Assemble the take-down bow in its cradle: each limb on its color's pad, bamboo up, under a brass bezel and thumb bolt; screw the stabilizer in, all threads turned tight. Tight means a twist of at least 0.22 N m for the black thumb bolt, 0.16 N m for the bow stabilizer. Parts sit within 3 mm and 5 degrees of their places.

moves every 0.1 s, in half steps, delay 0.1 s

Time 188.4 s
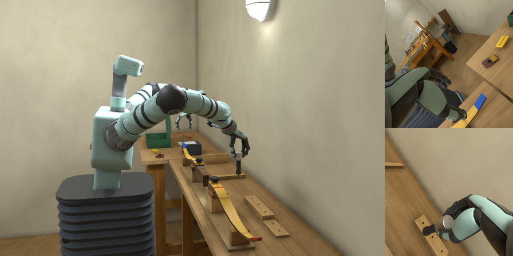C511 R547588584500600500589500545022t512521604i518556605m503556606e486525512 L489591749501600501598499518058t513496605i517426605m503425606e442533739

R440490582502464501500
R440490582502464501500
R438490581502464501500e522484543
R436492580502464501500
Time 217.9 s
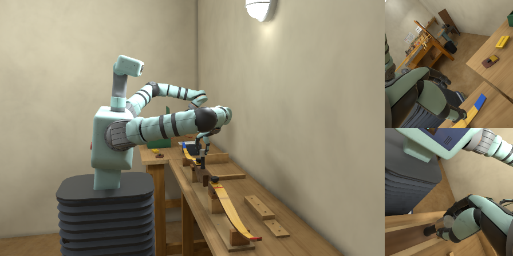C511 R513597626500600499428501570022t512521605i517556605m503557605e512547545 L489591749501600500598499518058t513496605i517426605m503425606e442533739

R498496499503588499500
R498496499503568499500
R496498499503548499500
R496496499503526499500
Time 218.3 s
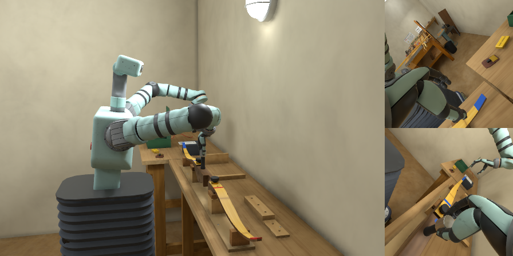C511 R513597627500600500485500599022t513521605i517556605m503557605e507541533 L489591749501600500598499518058t513496605i517426605m503425606e442533739

Rt503515496i500491497m500495498
hold
hold
Rt501508498i500495499m500497499
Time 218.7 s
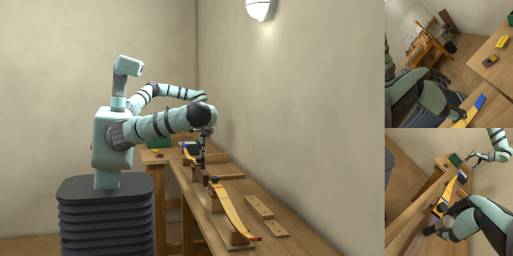C511 R513597627500600500488500599023t513521605i518557605m503557605e507541533 L489591749501600501598499518058t513496605i517426605m503425606e442533739

R497498497500498500500t499500500i499500500m501500500
R497498497500492500500t500499500i500501500m500501500
R499496497500482500500t500499500i500501500m500501500
R499498497500462500500t500498500i500502500m500502500
R497498497500440500500t500497500i500502500m500503500
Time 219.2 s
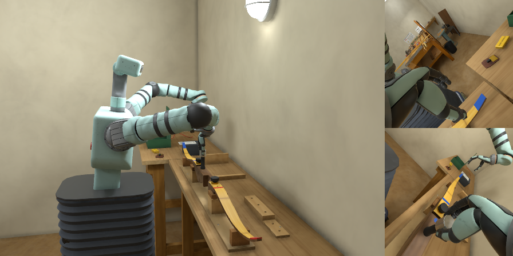C511 R513597627500600500482500598026t513519605i517559606m503558606e507542533 L489591749501600501598499518058t513496605i517426605m503425606e442533739

R499498497500416500500t500495500i500505500m500505500
R499498497500398500500t500496500
R499496497500390500500t500498500
R499496497500388500500
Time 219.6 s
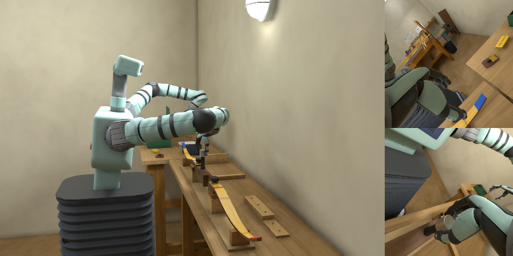C511 R513597626500600500429500571035t513515605i517563606m503563606e511547542 L489591749501600501598499518058t513496605i517426605m503425606e442533739

R499496497500386500500
R499496497499386497500
R499498497499388497500
R499498497499388497500
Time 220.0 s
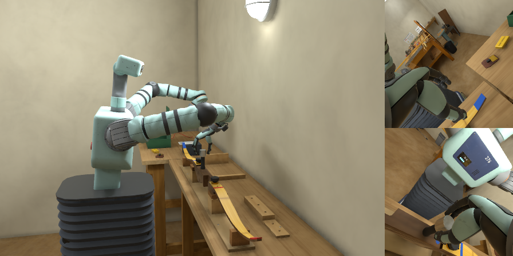C511 R514597626499600501400499493036t513514605i517564606m503564606e512543563 L489591749501600501598499518058t513496605i517426605m503425606e442533739

R501496498499386497500
R501496498499386497500
R499496497499386497500
R500496496500386496500
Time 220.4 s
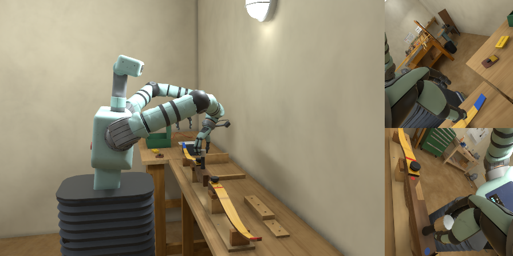C511 R514597627499600501440500420036t513514605i517564606m503564606e506533580 L489591749501600501598499518058t513496605i517426605m503425606e442533739

R501496496500386496500
R501498496499386497500
R499496497499388497500
R498496499501388498500
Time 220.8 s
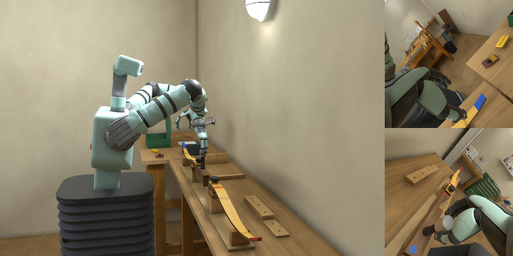C511 R514598627500600500532500405036t513514605i517564606m503564606e499520582 L489591749501600500598499518058t513496605i517426605m503425606e442533739

R498496499500390500500
R498496499500390500500
R496496499500388500500
R496498499502388501500
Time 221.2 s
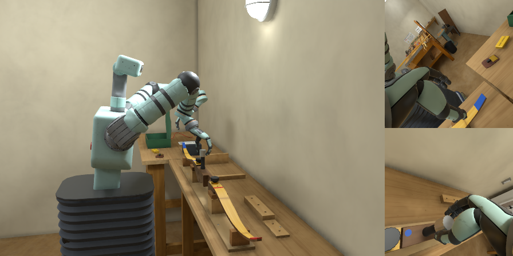C511 R514597627500600500588500453036t513514605i517564606m503564606e498516574 L489591749501600500598499518058t513496605i517426605m503425606e442533739

R497498497502390501500
R497498497502390501500
R497498497501388503500
R498498495501392503500
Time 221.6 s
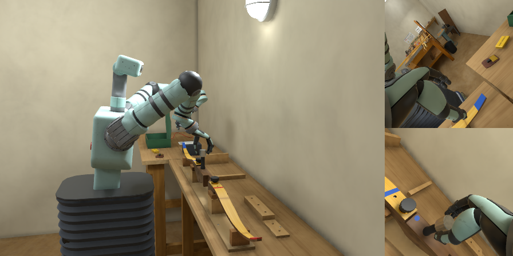C511 R513597627500600499593500536036t513514605i517564606m503564606e500516554 L489591749501600500598499518058t513496605i517426605m503425606e442533739

R500498496502414501500
R501496496502440501500
R501496498501468503500
hold
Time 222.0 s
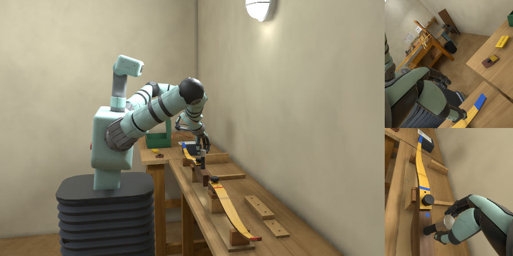C511 R513597627501600499549500587036t513514605i517564606m503564606e500522539 L489591749501600501598499518058t513496605i517426605m503425606e442533739

R501498498502500501500
R499498497
hold
Rt500504500i500496500m500496500
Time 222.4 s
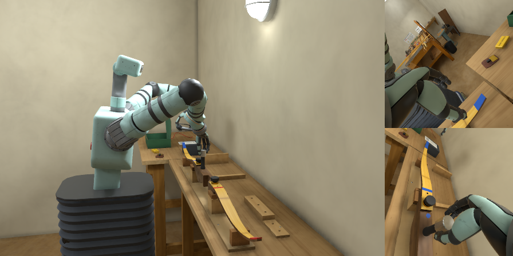C511 R513597627500600500547500588036t513514605i517564606m503564606e501522539 L489591749501600500598499518058t513496605i517426605m503425606e442533739

Rt500506500i500494500m500494500
Rt500506500i500494500m500494500
Rt499505500i500494500m500494500
Rt499503500i500495500
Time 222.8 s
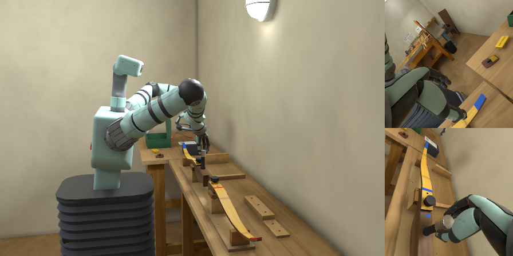C511 R513597627500600500547500588027t513519605i517559606m503559606e501522539 L489591749501600501598499518058t513496605i517426605m503425606e442533739

Rt500508498i500495499m500497499
R497498497500502500500t501516496i500491497m501496498
R497500497500510500500t502521493i500488496m501494497
R499498497500518500500m500493497
R499498497500536500500t502521493i499486496m500491497
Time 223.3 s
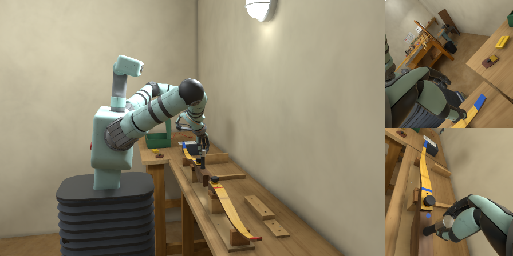C511 R513597627500600500552500585022t513522604i518556605m504557605e501522540 L489591749501600501598499518058t513496605i517426605m503425606e442533739

R499498497500558500500
R501498498500586500500
R501498498500606500500
R501498498498614499500e492470608
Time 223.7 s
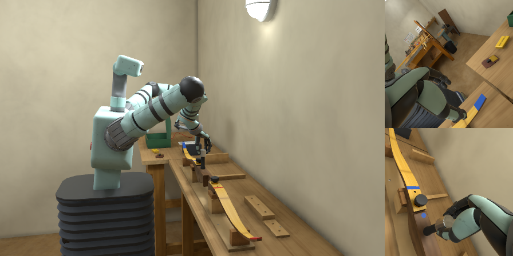C511 R513597627499600500582501557022t513522604i518556605m503557605e501519547 L489591749501600501598499518058t513496605i517426605m503425606e442533739

R501498496498616499500
R500498496499618497500
R500496496499618497500
R500496494498616499500
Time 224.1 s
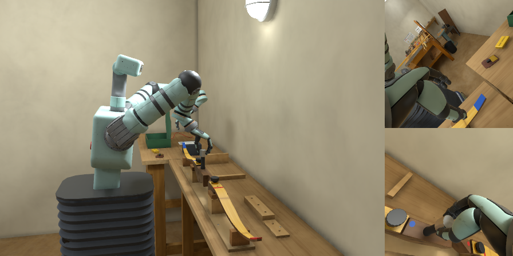C511 R514597627500600501593500463022t513521604i518556605m503556605e498516574 L489591749501600501598499518058t513496605i517426605m503425606e442533738

R498498493500616500500
R498498495500616500500t502520494i499488496m500493498
R498498495500614500500
R495498496500614500500t502519494i499489496
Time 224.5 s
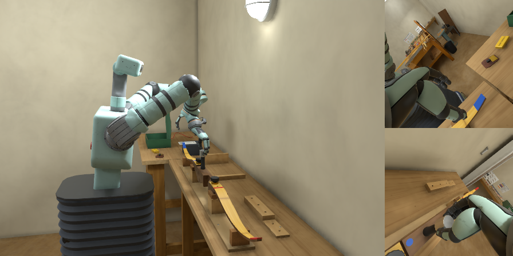C511 R514597627500600501539501408022t513521605i518555605m503556605e499520583 L489591749501600501598499518058t513496605i517426605m503425606e442533739

R495498496500614500500
R497498497500614500500
R497498497500614500500t502520494i500487496m501492497e540560464
R497498497500614500500t502521494
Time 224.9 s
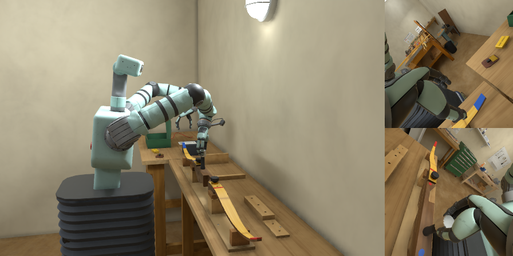C511 R514598626500600500445501417022t514522604i518556605m503557606e506533580 L489591749501600501598499518058t513496605i517426605m503425606e442533739

R495498496500614500500i499486496
R495498496500614500500t502521493
R495498496500616500500i499487496e521546407
R495498496500618500500
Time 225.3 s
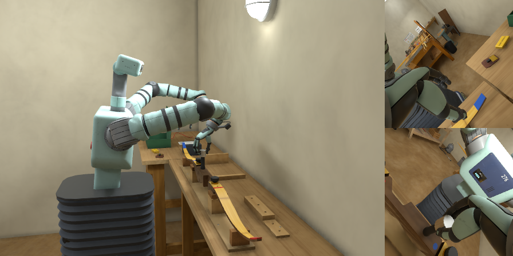C511 R514598626500600500403500478022t514521605i518556605m504556606e512542567 L489591749501600501598499518058t513496605i517426605m503425606e442533739

R496498499502616501500
R496498499503616499500t502520494i499488496
R496498499503614499500
R496498499503602499500
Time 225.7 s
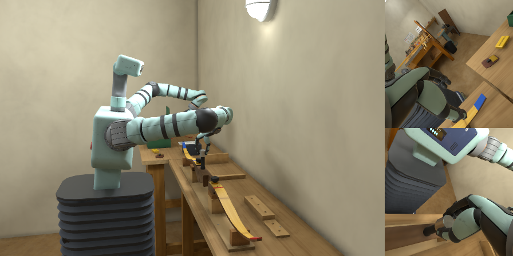C511 R513598626500600499421501562022t513521604i518556605m504556606e512548545 L489591749501600500598499518058t513496605i517426605m503425606e442533739

R496498499502586501500
R498498499502568501500e483472467
R498498499501548498500
R496498499501526498500
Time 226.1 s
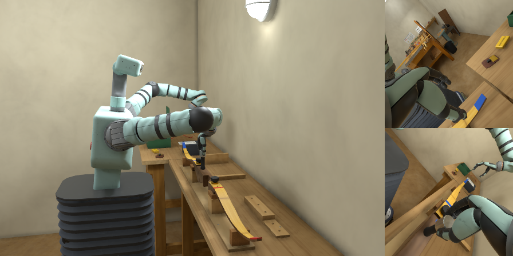C511 R513598627499600500477500597022t513521605i518556605m504557606e508544534 L489591749501600500598499518058t513496605i517426605m503425606e442533739

hold
hold
Rt504520494
Rt503515496i499491498m500494498
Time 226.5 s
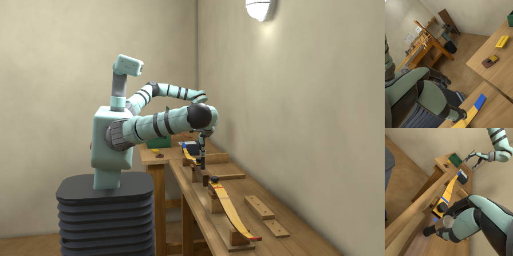C511 R513598627499600500489500599022t513521605i518556605m504557606e507542533 L489591749501600501598499518058t513496605i517426605m503425606e442533739

Rt501505499i500497499m500498499
R497498497501498498500t499500500i500501500m500501500
R497498497501492498500t499499500i500501500m500501500
R497498497500482500500t500498500i500501500m500502500
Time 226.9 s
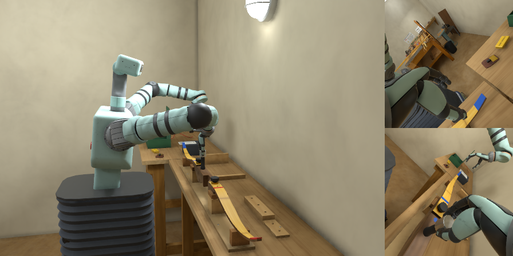C511 R513598627500600500487500599025t513520605i518557605m503558606e507542533 L489591749501600501598499518058t513496605i517426605m503425606e442533739

R499498497500462500500t500498500i500502500m500502500
R499498497500442500500t500495500i500506500m500505500
R499498497500418500500m500505500
R500496496500398500500t500497500
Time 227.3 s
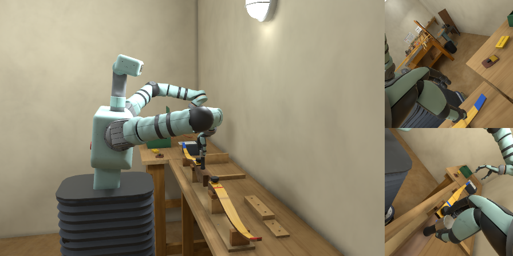C511 R513598627500600500461500592030t513517605i518560606m503561606e509545535 L489591749501600501598499518058t513496605i517426605m503425606e442533739

R499498497500390500500
R498496499500390500500
R498496499500390500500
R499496497498388499500
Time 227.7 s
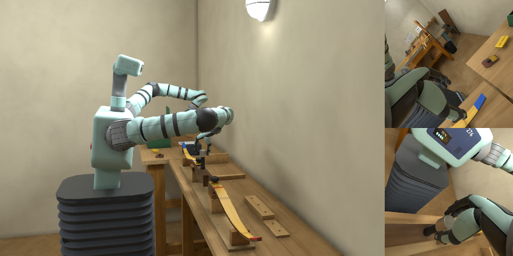C511 R513598626500600501407499537036t513515605i518564606m503564606e513547552 L489591749501600501598499518058t513496605i517426605m503425606e442533739

R499496497499388497500
R499496497499390497500
R499498497499390497500
R499498497499388497500
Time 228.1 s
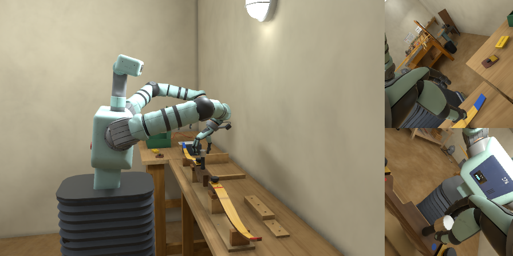C511 R514598626499600501411500455036t513515605i518564606m503564606e510539572 L489591749501600501598499518058t513496605i517426605m503425606e442533739

R501496496499390497500
R501496496499388497500
R501496496500388496500
R501496496500388496500
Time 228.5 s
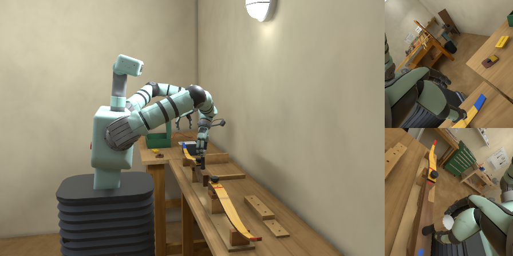C511 R514598627499600500484500401036t513515605i518564606m503564606e501526584 L489591749501600501598499518058t513496605i517426605m503425606e442533739

R499496497501390498500
R498496499500390500500
R498496499500390500500
R498496499500392500500
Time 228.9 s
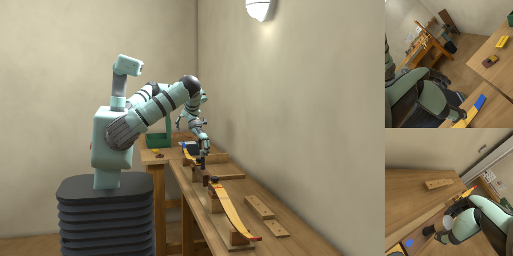C511 R514598627499600500555500417036t513515605i518564606m503564606e498519581 L489591749501600500598499518058t513496605i517426605m503425606e442533739

R497498497502392501500
R497498497502396501500
R497496497503414499500
R496496499503440499500
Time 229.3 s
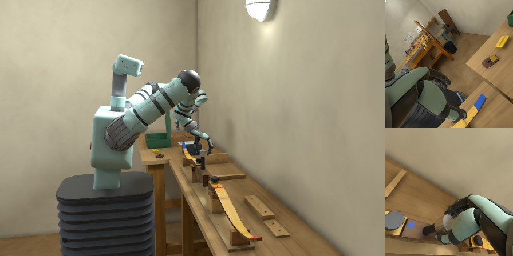C511 R514598627500600499599500484036t513515605i518564606m503564606e499515567 L489591749501600500598499518058t513496605i517426605m503425606e442533739

R498498499502470501500
hold
R499498497500498500500
R499496497500500500500
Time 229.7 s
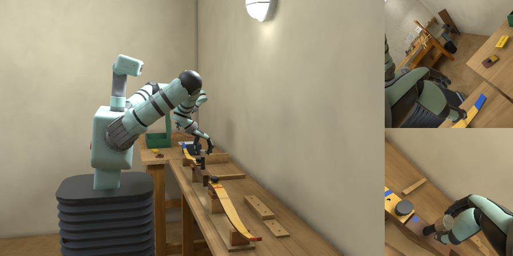C511 R513598627500600500599500513036t513515605i518564606m503564606e500515560 L489591749501600501598499518058t513496605i517426605m503425606e442533739

hold
Rt500504500i500496500m500496500
Rt500507500i500494500m500494500
Ri500494500m500494500
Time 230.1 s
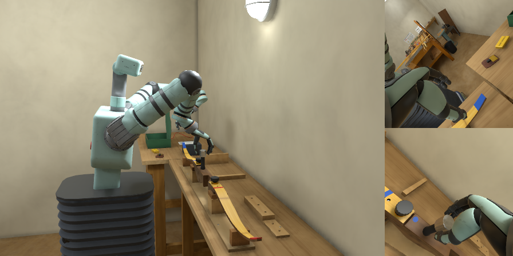C511 R514598627500600500599500513035t513515605i518563606m503563606e499515560 L489591749501600501598499518058t513496605i517426605m503425606e442533739

Rt500506500i500494500m500494500
Rt500504499i500497499m500498499
Rt501511497i499493498m500497498
R499498497500502500500t502519494i499489496m500495497
R499496497500510500500t502520494i499488497m500494498
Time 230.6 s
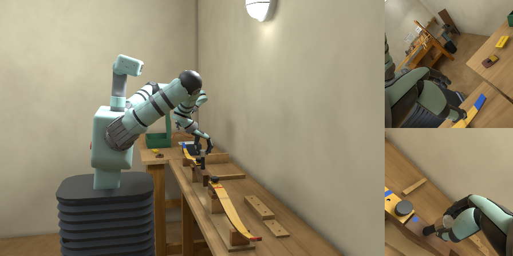C511 R514598627500600500599500513023t513521604i518557605m503557605e500515560 L489591749501600501598499518058t513496605i517426605m503425606e442533739

R500496496500518500500t502521493i500487496m501493498
R500496496500538500500i500486496
R500496496500558500500t502521493
R499496497500582500500
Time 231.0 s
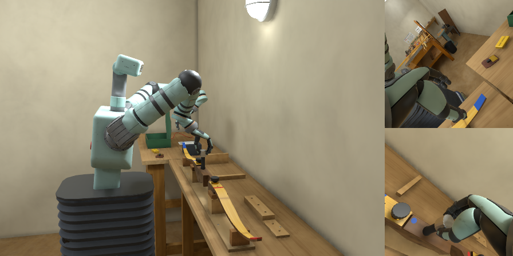C511 R514598627500600500600500491022t513522604i519557605m504557605e499515567 L489591749501600501598499518058t513496605i517426605m503425606e442533739

R499496497500600500500t502522492i498486495
R500496496500606500500t503525491i498484495m500492497e500524565
R500496496498608499500t503526490i498483494m500491497
R498496495498608499500t504526490
